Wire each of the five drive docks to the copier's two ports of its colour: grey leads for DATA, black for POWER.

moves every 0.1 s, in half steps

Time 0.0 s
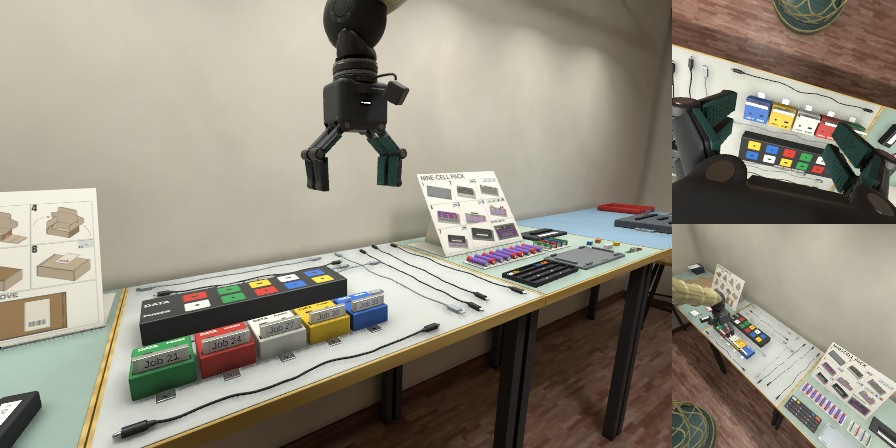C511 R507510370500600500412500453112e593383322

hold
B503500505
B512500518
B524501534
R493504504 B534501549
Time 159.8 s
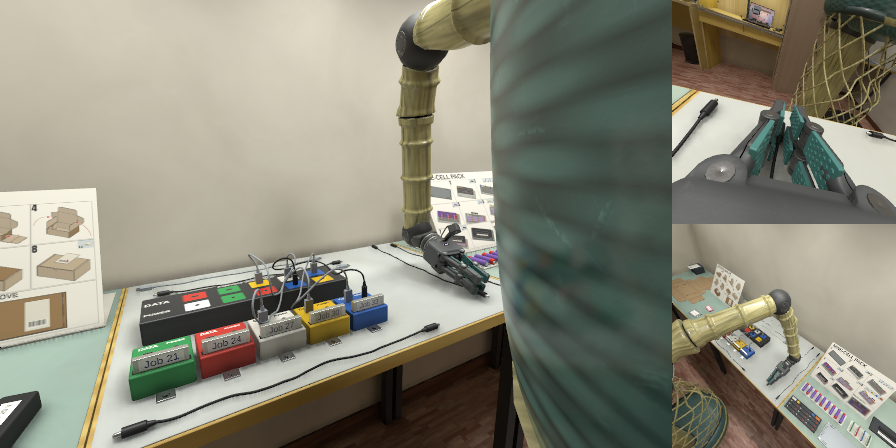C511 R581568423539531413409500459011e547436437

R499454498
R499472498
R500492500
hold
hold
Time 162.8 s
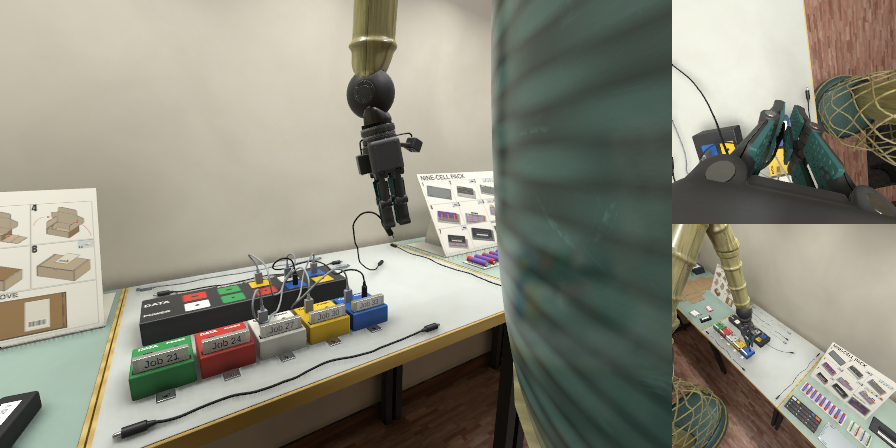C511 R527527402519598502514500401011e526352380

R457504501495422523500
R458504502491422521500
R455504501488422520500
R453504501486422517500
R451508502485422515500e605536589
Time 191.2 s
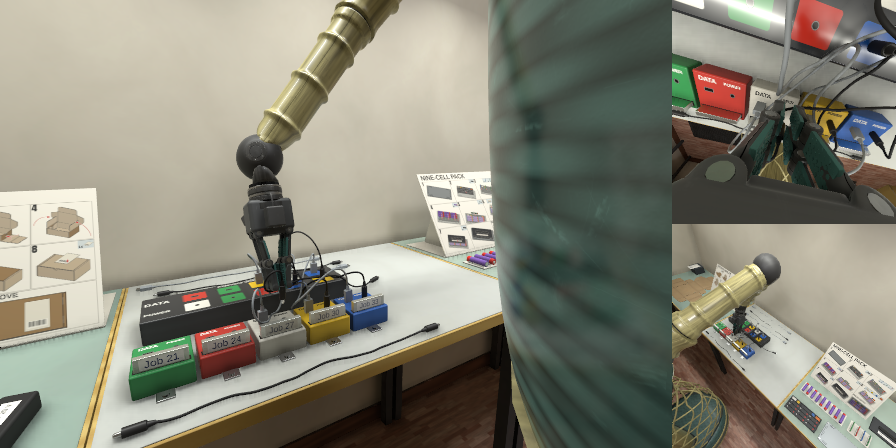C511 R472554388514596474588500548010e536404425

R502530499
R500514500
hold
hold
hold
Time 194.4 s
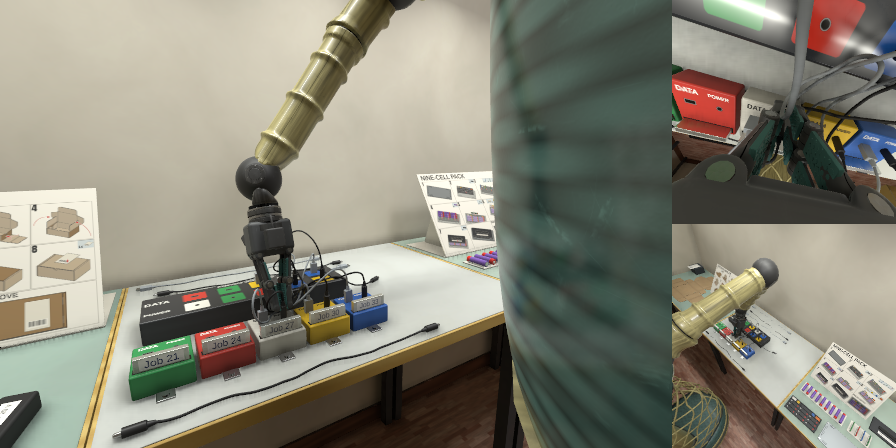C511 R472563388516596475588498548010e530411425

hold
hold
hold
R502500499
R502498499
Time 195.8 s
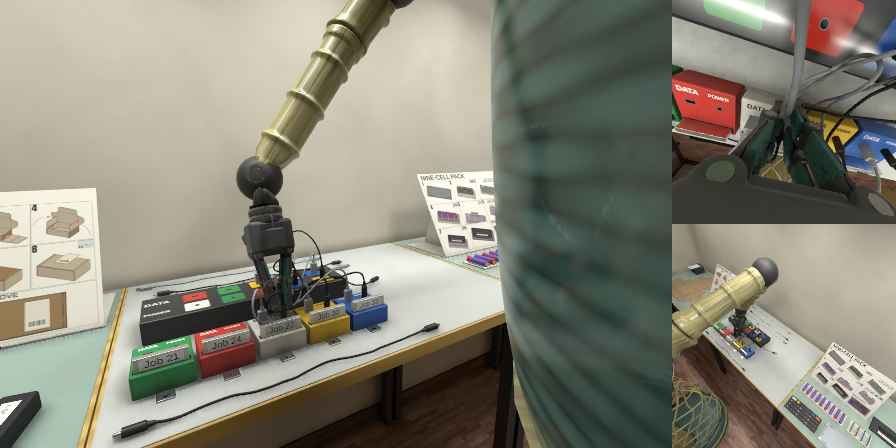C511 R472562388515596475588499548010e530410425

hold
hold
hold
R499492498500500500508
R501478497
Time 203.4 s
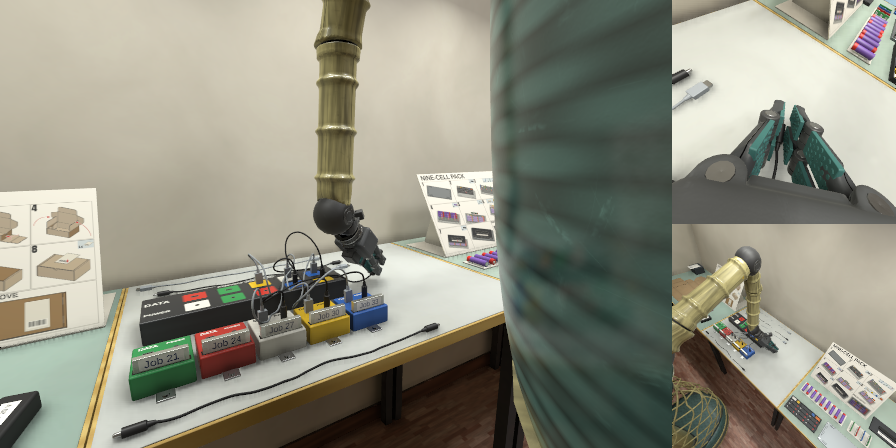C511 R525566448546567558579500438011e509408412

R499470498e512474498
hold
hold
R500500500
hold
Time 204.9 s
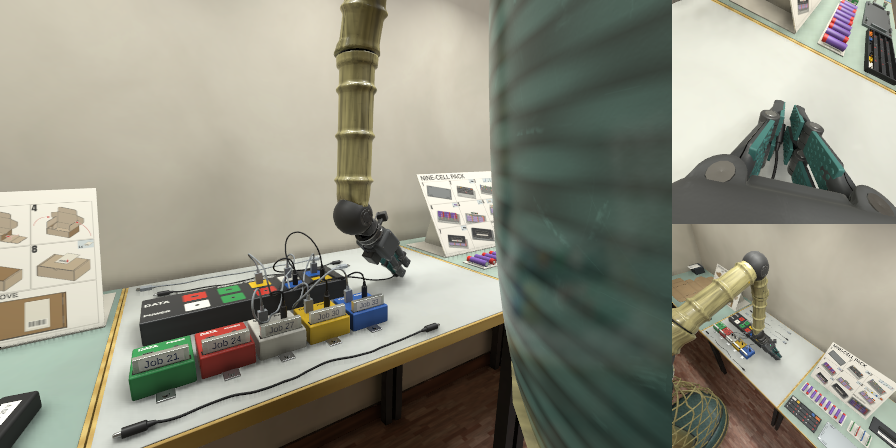C511 R541569449555567549567500425011e517409418

R499520498e493522504
Re499508503
hold
hold
R499500498500500500510
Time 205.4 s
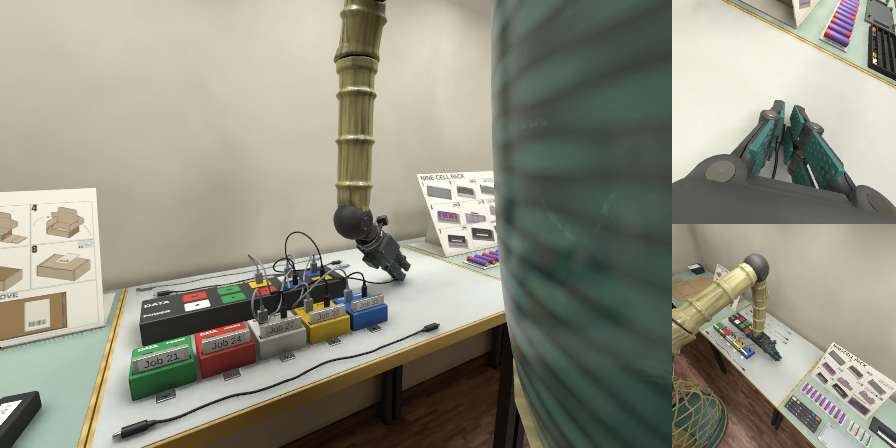C511 R541571449555567549567500425012e517412419

R499500498502500499509
hold
R500498500500500500500
R500498500
R499498498503500496500
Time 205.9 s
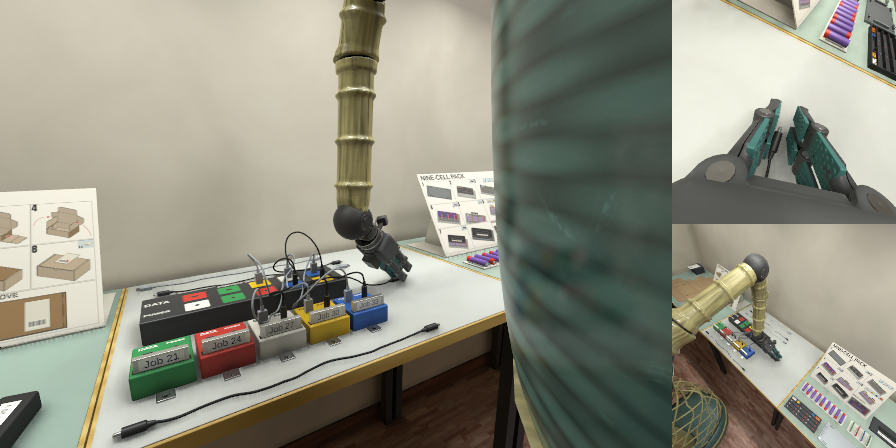C511 R541571449555567550567500425020e516412419

R496498497509500491500
R492498493519500481500
R488500491527500470500e414566458
R487500489528500467500e417576456
R490500490525500471500e430568458
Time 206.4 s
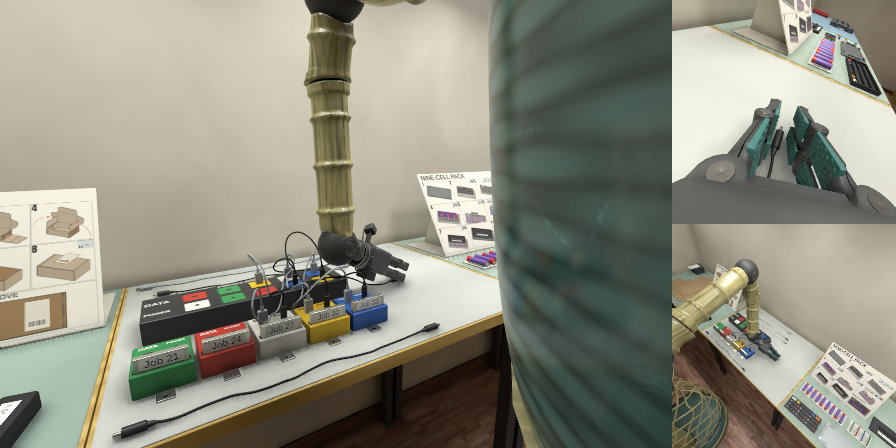C511 R539570448567546559567500425020e500424411

R493500492521500480500e448556467
R497500495513500486500
R498500496507500492500
hold
hold
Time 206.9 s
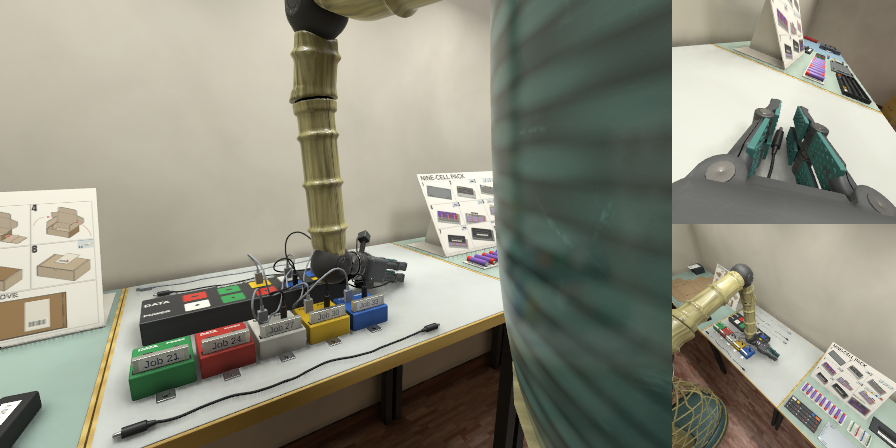C511 R538570447571531563566500425020e492433406

hold
hold
R499500498
R496500497499502503500
R494500497497506504500
R494500497497508504500
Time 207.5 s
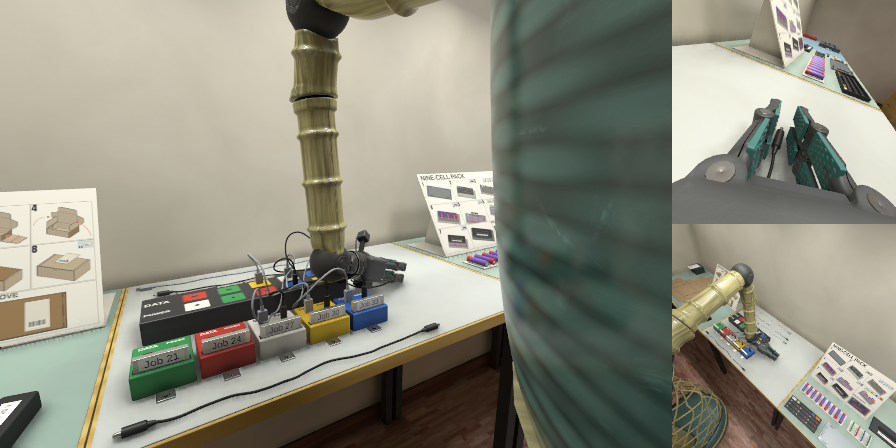C511 R537570446572532562565500424020e493432406

R493500495496506505500
R493500495496506505500
R493498495497506504500
R493500495497506504500
R494500497497506504500
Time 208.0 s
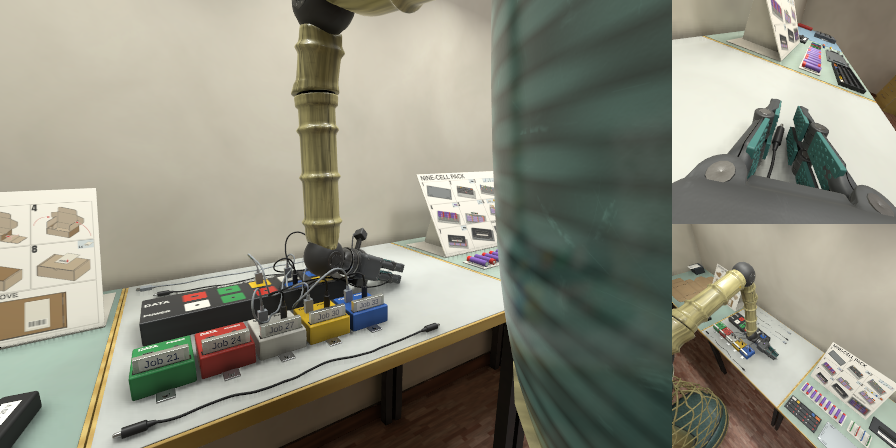C511 R535571445574537556561500420020e495429408

R499504498498504501500
R501506502
R503508501
R499500498
hold
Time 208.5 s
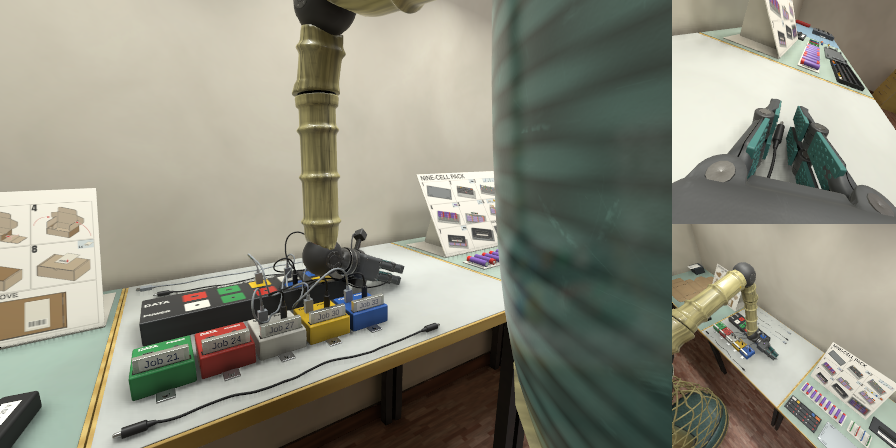C511 R535571445575538555559500419020e496430408

hold
hold
hold
hold
R498498501
R498498501500500500490
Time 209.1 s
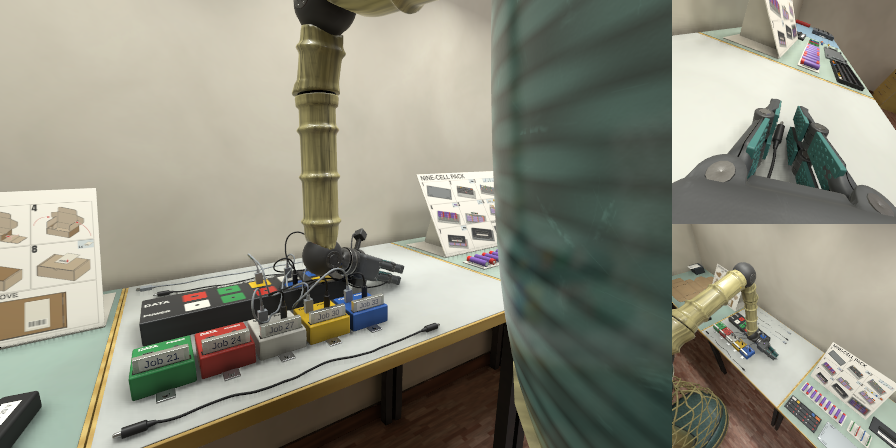C511 R535571445575538555559500419020e496430408

R500498500500500500480
hold
hold
R499498498
R499490498
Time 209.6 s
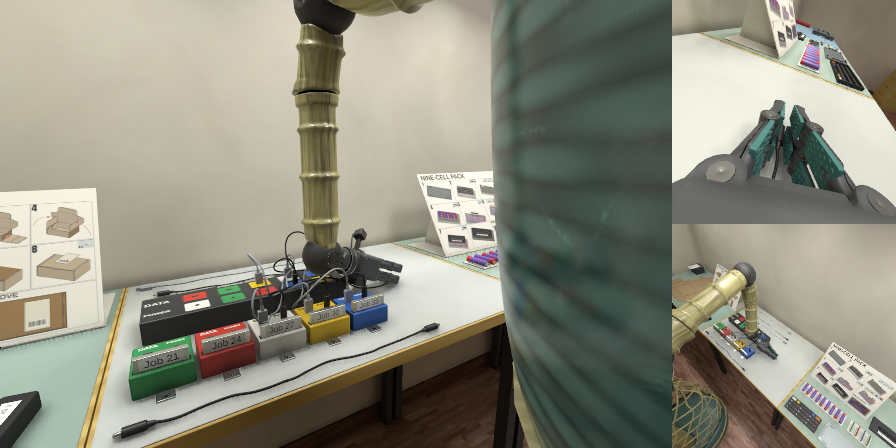C511 R535571445575537555559500419011e496429408

R500478500
R500460500
R499450498e510452497
R499466498
R500488500
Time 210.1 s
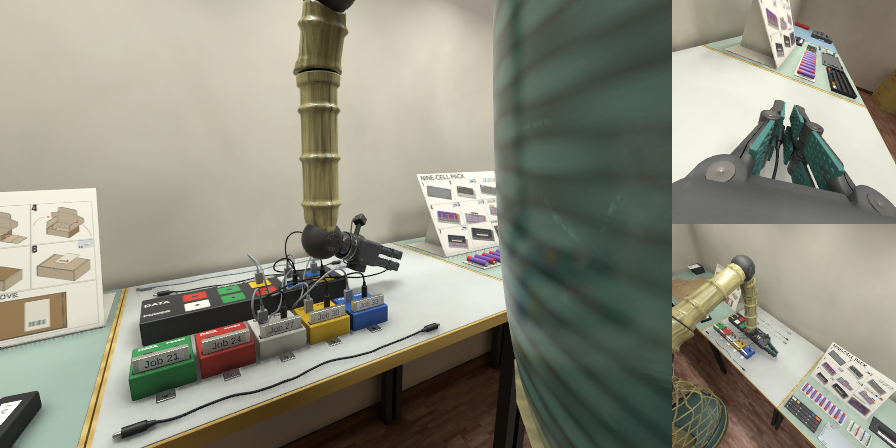C511 R535562445574538555559500419011e497421407

hold
hold
hold
R502484499
R500466500
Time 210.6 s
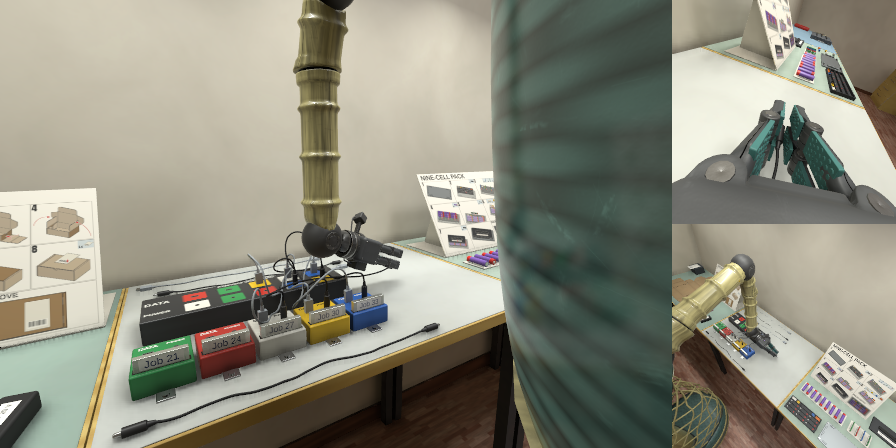C511 R535561445575538555559500419011e497420407

R497434499499498503500e514434488
R491404496497496504500e527400483
R479386486495492507500e539374475
R463386479491486512500e544364463
R444398471483476518500e558362460
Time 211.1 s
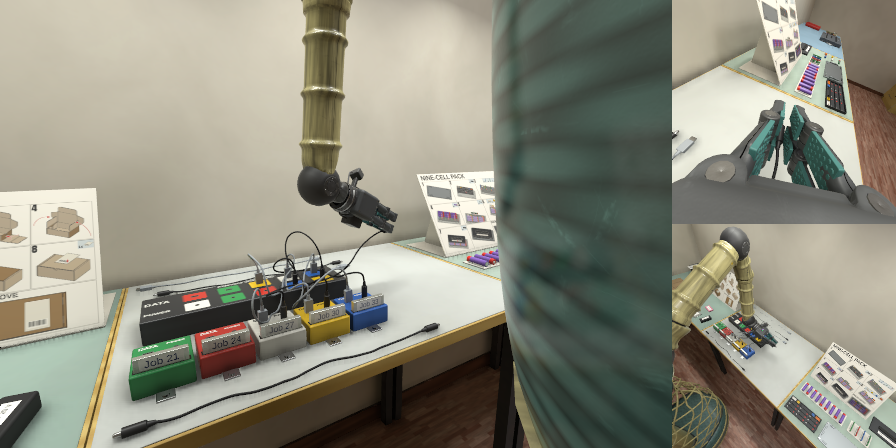C511 R529534442566547559567500426011e505392401

R426418465476470522500e570374465
R414450458469464526500e574402478
R401480456462458527500e577428495
R394498455460456526500e576454511
R390506453456454524500e576472523
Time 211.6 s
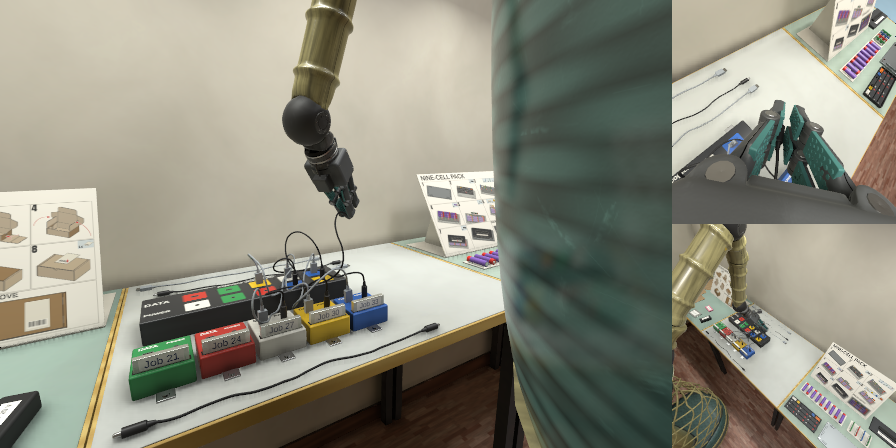C511 R506525432533574558587499451011e524368396

R387508452454454520500e573488533
R386506453452456517500e566504542
R384508454450456513500e558524553
R383510456451456511500e553548564
R386512457453458505500e544574576
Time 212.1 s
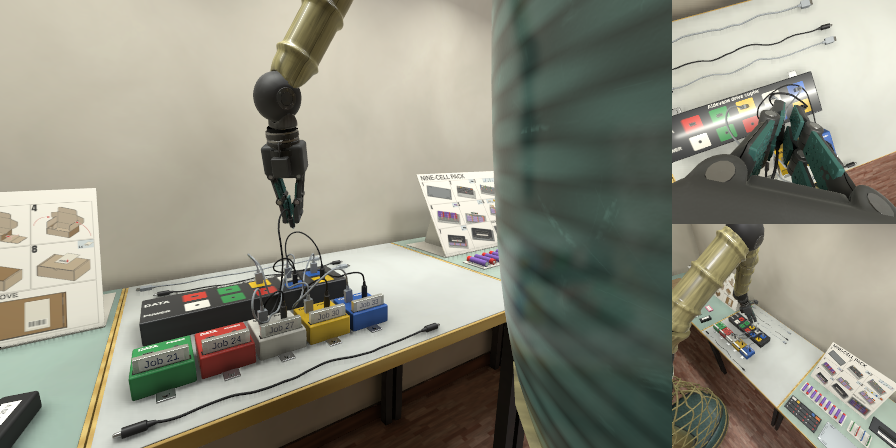C511 R473526418502597524600499494011e539370407

R387512455454458502500e533596582
R386514453453458498500e510614577
R382516450451458494500e480626563
R386530448454460491500e448634546
R390550448458464489500
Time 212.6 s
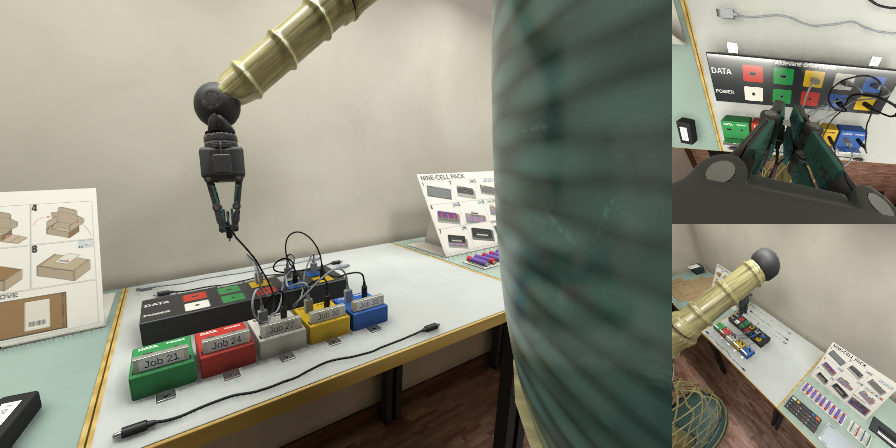C511 R442531405507599485594499533011e536399424

R409572454465470490500
R427588462472474490500
R454590475483484493500
R477582487492492498500
R493560495
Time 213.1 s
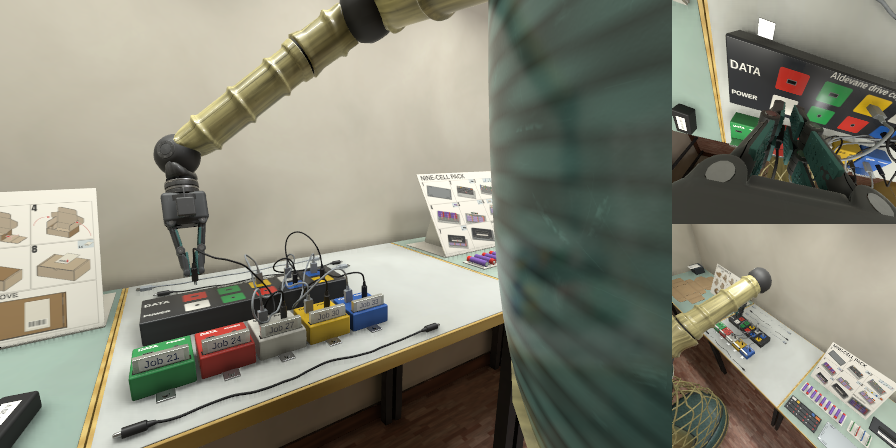C511 R428551399517594469588500548011e517427423

R499538498
R501518497
hold
R500502500
hold
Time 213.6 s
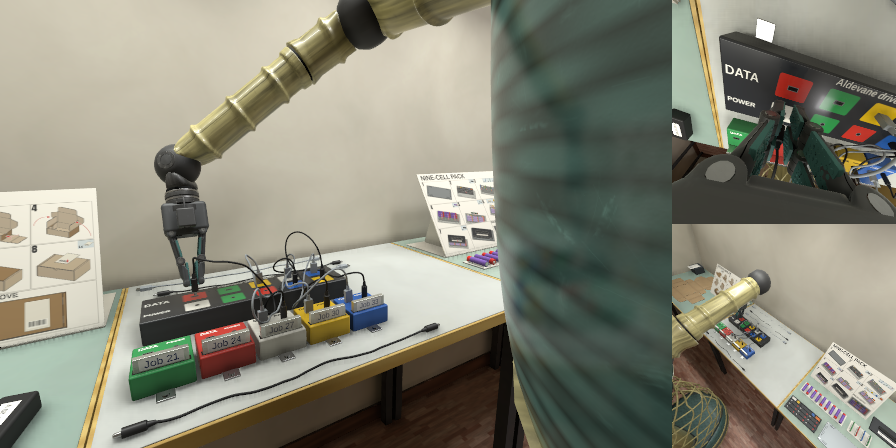C511 R428555399517594470588500548011e515430422

hold
hold
R499484498498496496500e503500501
R499466498493496492500
R504454503490518485500
R510454506484544479500
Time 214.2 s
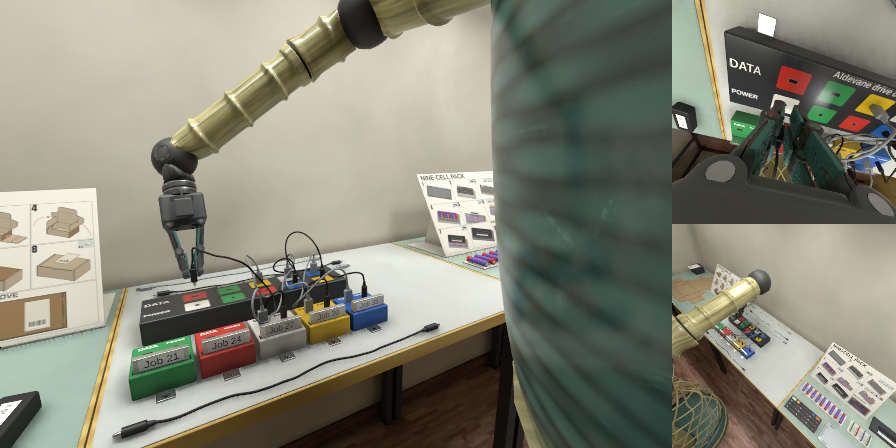C511 R429549399521591465589497545011e516429422

R515462508481566481500
R520472507481578485500
R522484504481582490500
R522494499482584496500e602506545
R520500496485584501500e610504543
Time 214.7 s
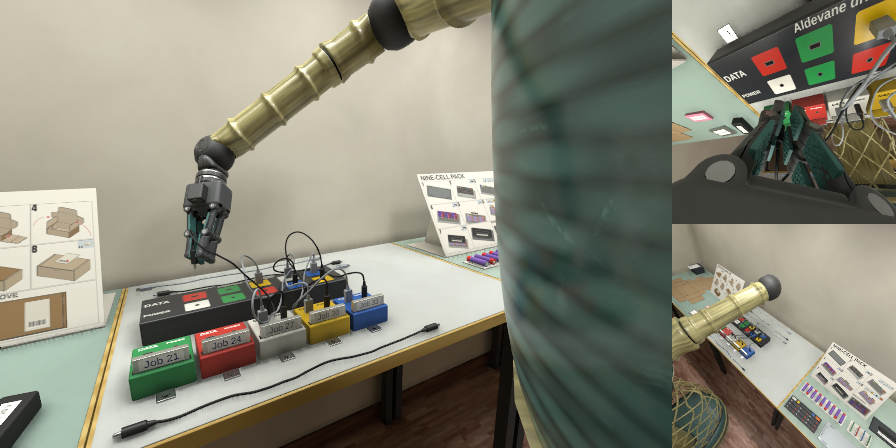C511 R433543400498582442597488479011e534429431

R521500493487584505500e608492535
R519500490489586506500
R516502487493586508500
R512502484498582508500
R511502483501578506500
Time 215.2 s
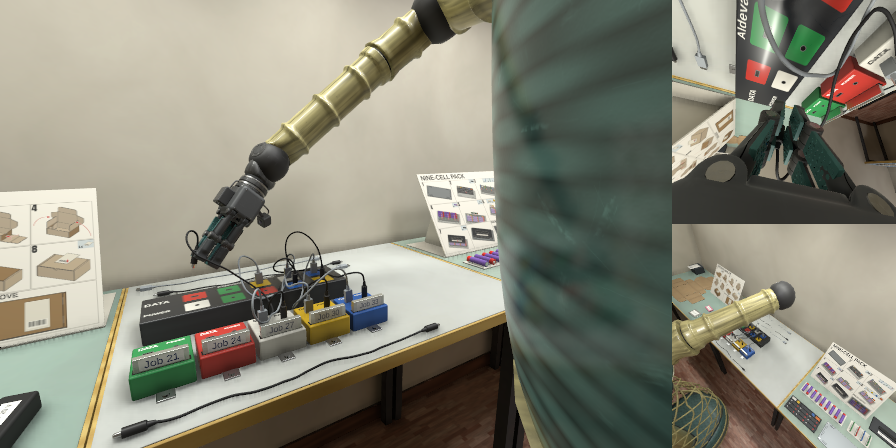C511 R437543398454575453561488422011e555422436

R507500480505574504500
R505500479506574503500
R501500481510572501500
R500500484511570499500
R499498485511568494500
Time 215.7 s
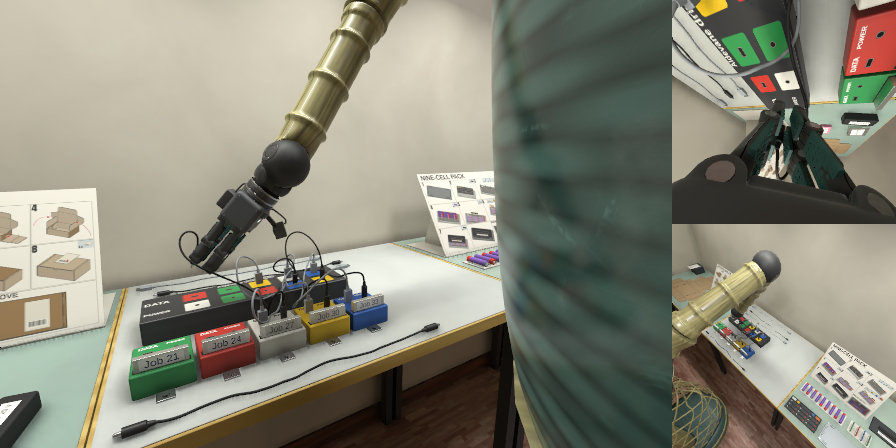C511 R439543393433574496498493400011e534399422

R496498484509566491500
R493498483508566489500e367452388
R491498484506562485500e379456381
R492498486500556479500e393452374
R489498488494552476500e408452372
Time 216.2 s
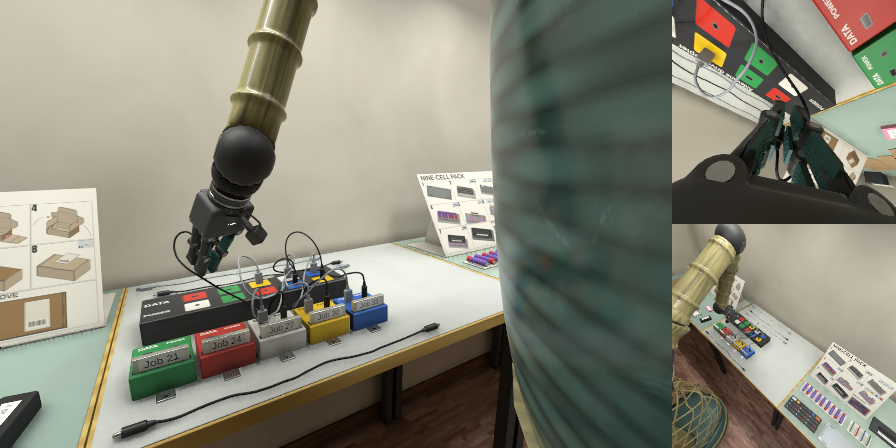C511 R438543390450579536442501419011e502386394

R487508489484546479500
R485524490476542481500
R487540493474536487500
R488556495477528492500
R494556497484518495500
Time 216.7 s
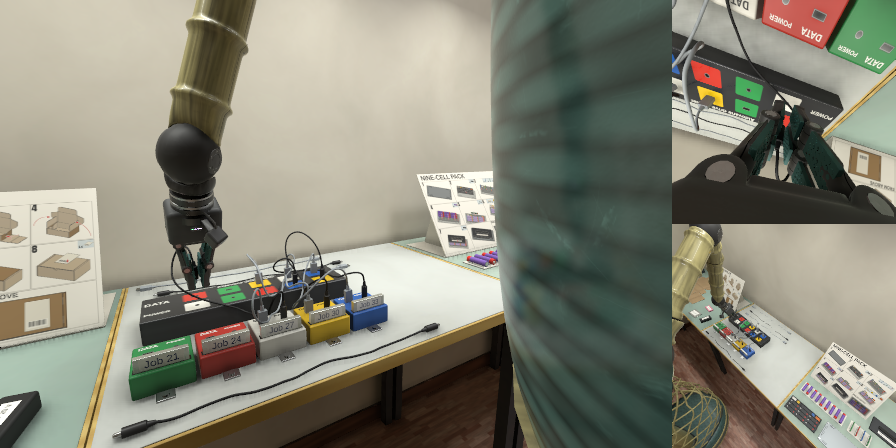C511 R435549388479591535415501447011e487386377

R496540497
R499520498498502501500
hold
hold
hold
hold
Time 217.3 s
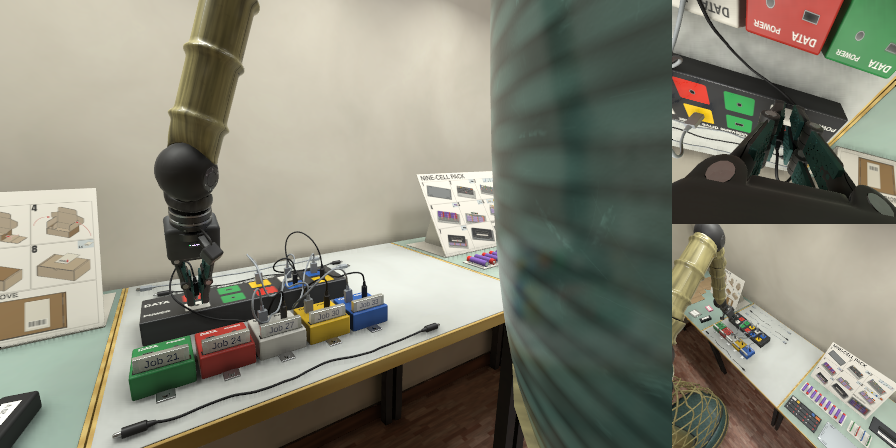C511 R434557388483593531412500452011e485391379

R500502500
R500506500
R500508500
R500510500
R499510498
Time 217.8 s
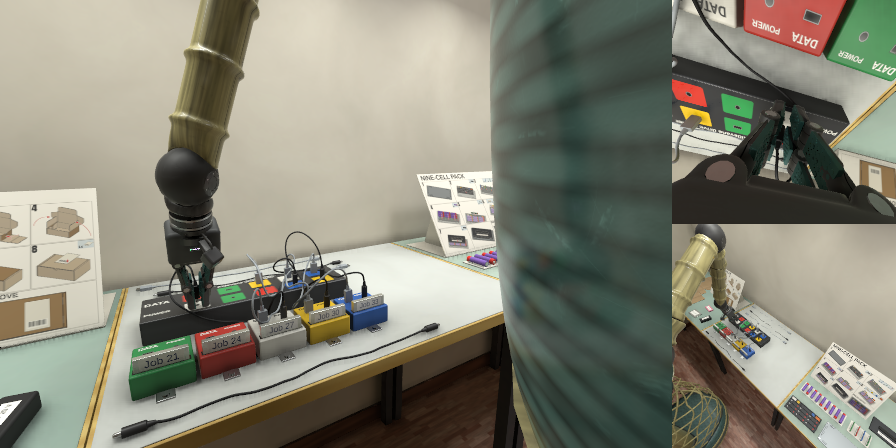C511 R434559388483593531412500452011e485392379

R499510498
R500510500
R500512500
R502512499499500498500
R502514499
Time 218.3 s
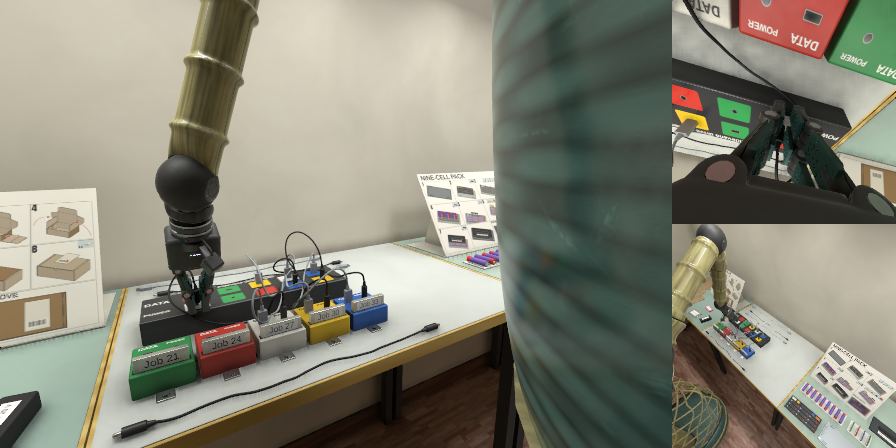C511 R434561388483593532412500452011e484394380

R502516499
R502520499
R504522498
R504520498
R500500500499500498500
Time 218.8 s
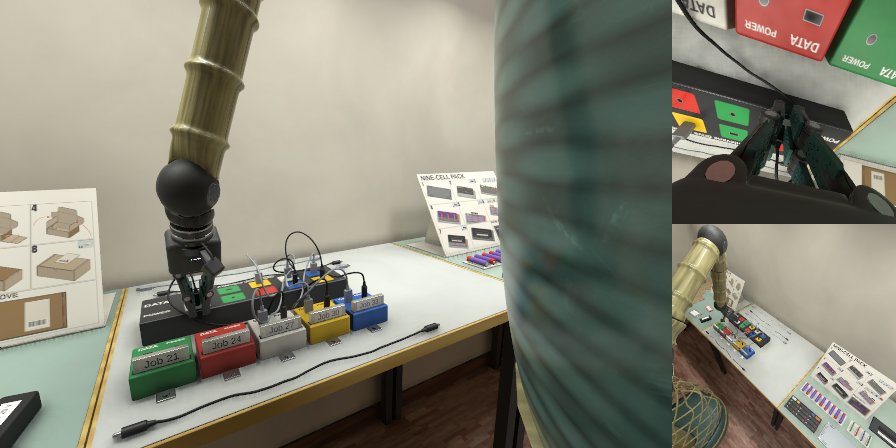C511 R434562388482593532412500452011e484396381

hold
hold
hold
hold
hold
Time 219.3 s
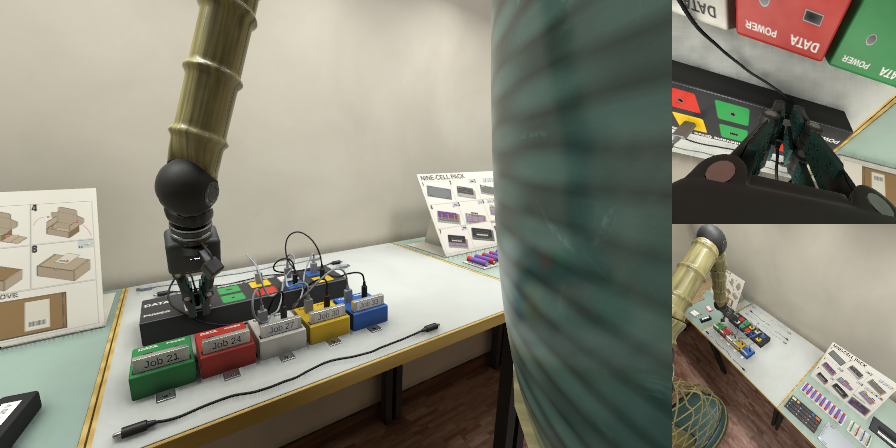C511 R434562388483593532412500452011e483396380

R502500499497500499500
R502498499
hold
R502498499
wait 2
R502498499500500500512
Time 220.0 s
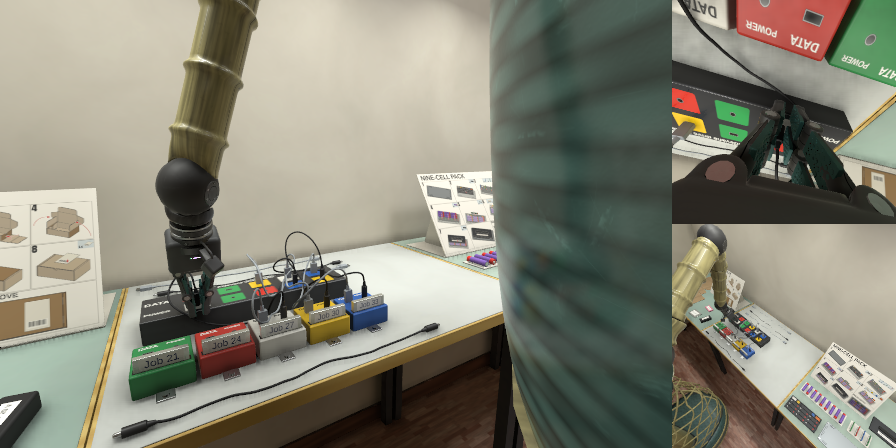C511 R434562388483593531412500452011e484395380

hold
hold
hold
R500490500500500500507
R498476501
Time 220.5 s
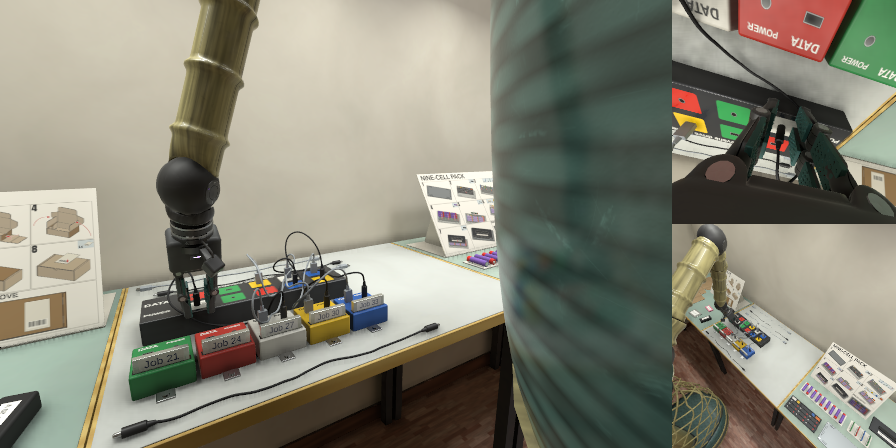C511 R434562388483594531412500452026e484395380

R498448496500504500500
R500416491500512500500
R497392479500528500500e528414455
R493388463500552500500e531422460
R491406450499570498500e519446464
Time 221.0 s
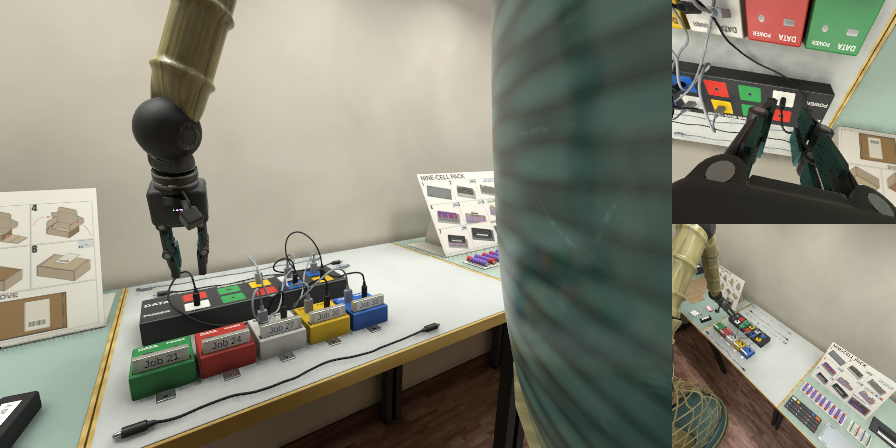C511 R433539384489593534404499472030e490376371

R490440444501578497500
R489470442499582498500
R491488441499584498500e474516478
R494496442494582501500e481518490
R495496441486580508500e498512513
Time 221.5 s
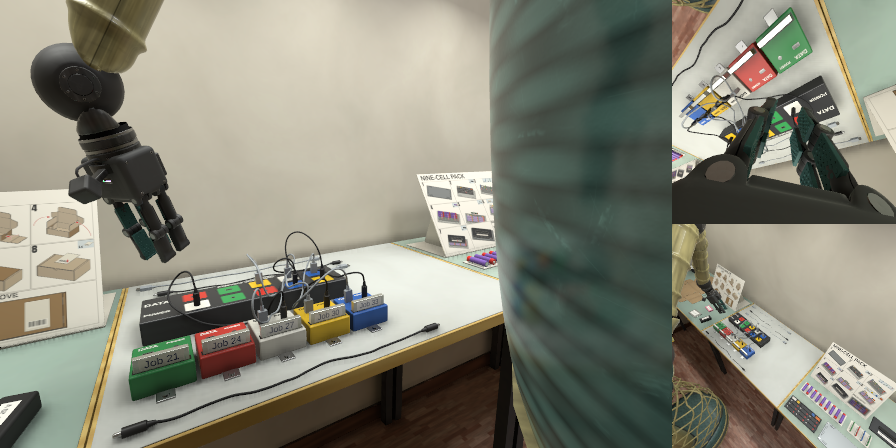C511 R431530368515594531410500544030e487375364

R502494444476574518500e524498539
R506490444468566529500e548482556
R511488449465556540500e565470558
R516486450463542550500e572464552
R518486454465530553500e562462535
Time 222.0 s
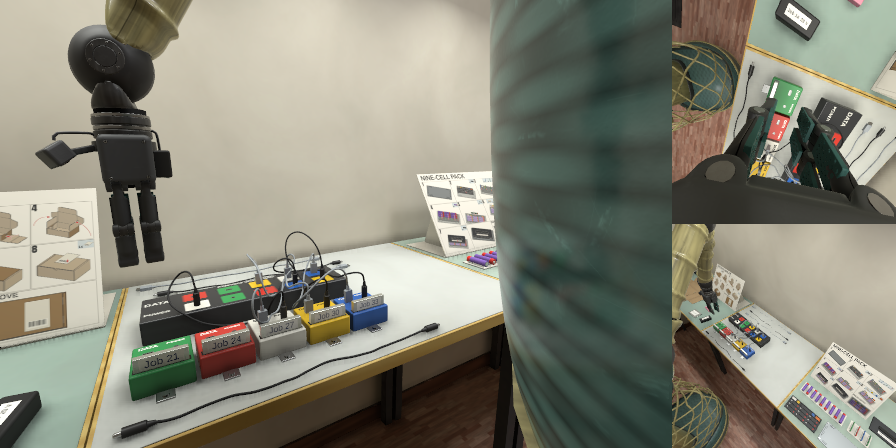C511 R432527355500600501446499584030e499370375

R518490458469516551500e541464505
R518492458472506549500e516468475
R521494459473502551500e501482477
R524494460471500552500e503512521
R523506467472500554500e505552577
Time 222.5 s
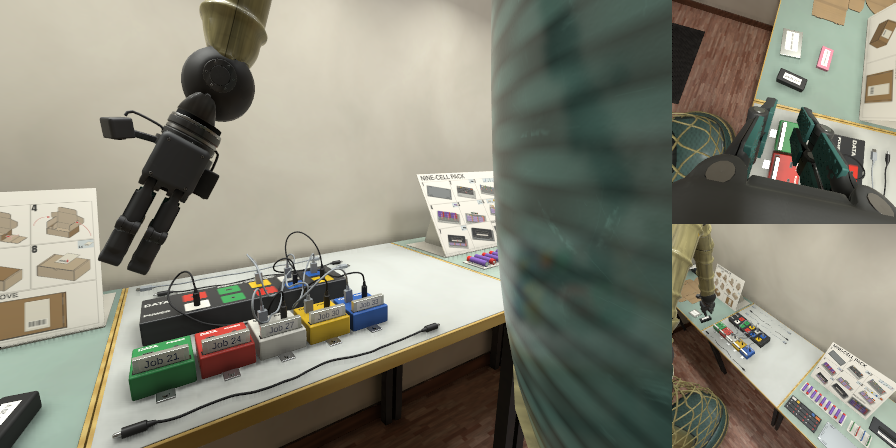C511 R437525342450583475455501590030e503364373

R522528474474500553500e494594603
R522546474475500550500
R520558473477500546500e458640577
R516568475483500539500e447644554
R514576476484500534500e460656556
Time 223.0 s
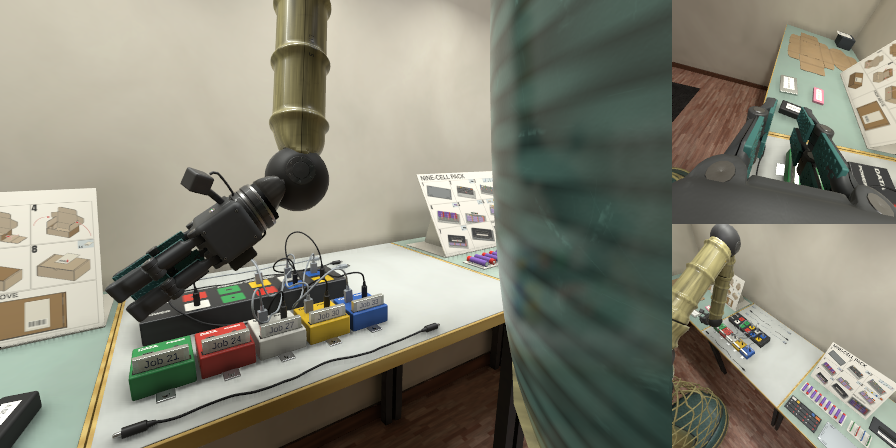C511 R442537336421548461456500590030e496395394

R514590483486500528500e474668557
R512606489487500523500e480672547
R507602492492500514500e483642527
R503586494
R503558496
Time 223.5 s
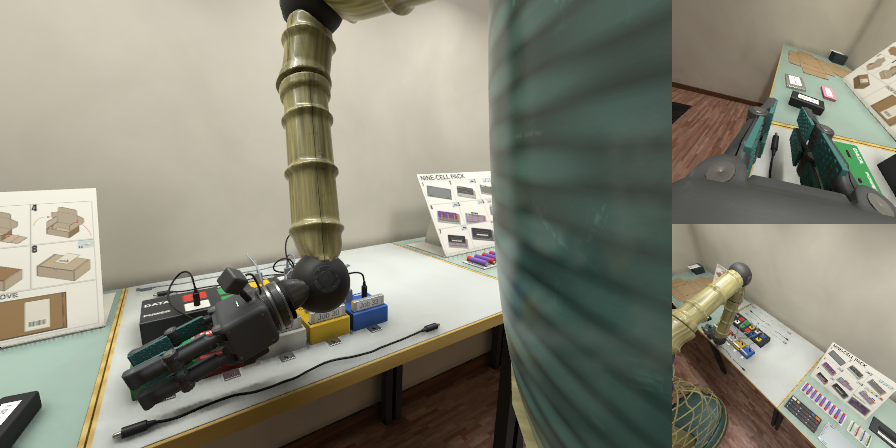C511 R444560333415531458456501590030e490434404

R504536498
R500516500500500500500
hold
hold
R500500500
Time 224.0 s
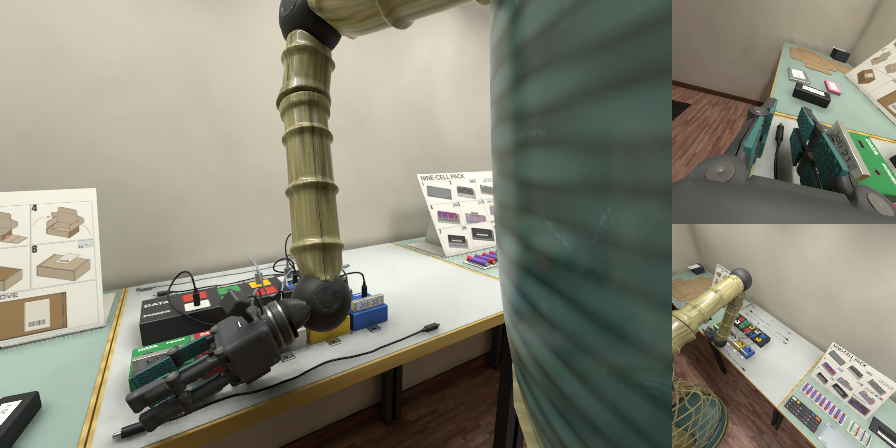C511 R444567333415531458456501590030e490439404

hold
hold
hold
R497502499500498500500
R497506499
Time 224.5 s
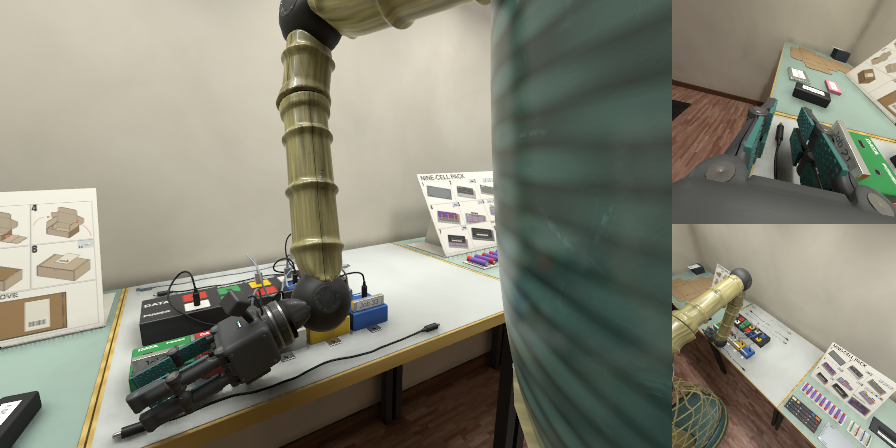C511 R444567333415531457455501589030e490439404

R496508500
R496506500500498500500
R497506499
R497506499502498499491
R496508497
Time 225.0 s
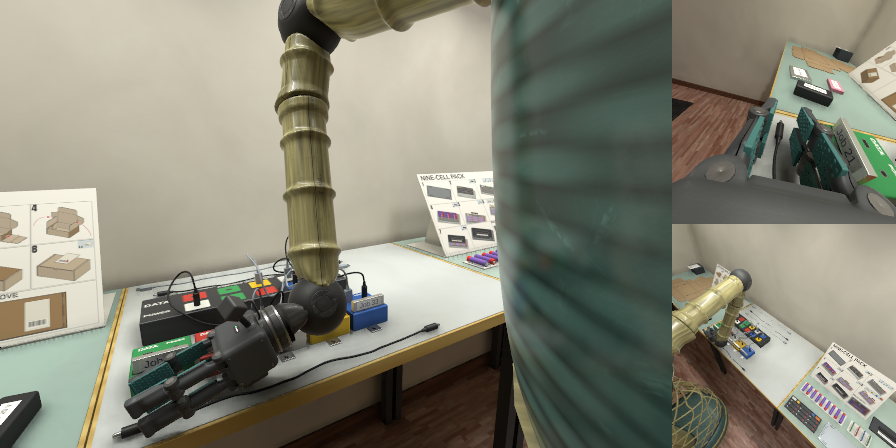C511 R443569333416531456454501589024e489440404

R494508497
R494508497
R494508497
R496508497
R496506497
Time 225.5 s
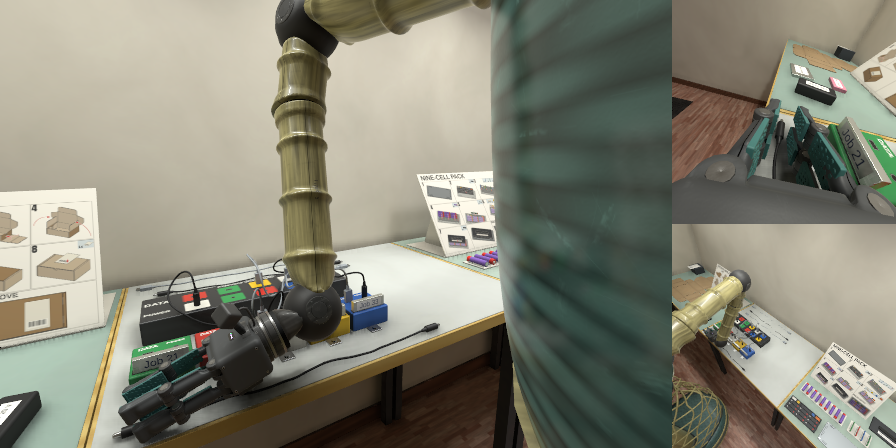C511 R442571332416531456454500589021e488442403

R500500500
hold
hold
hold
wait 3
R500500500500500500479
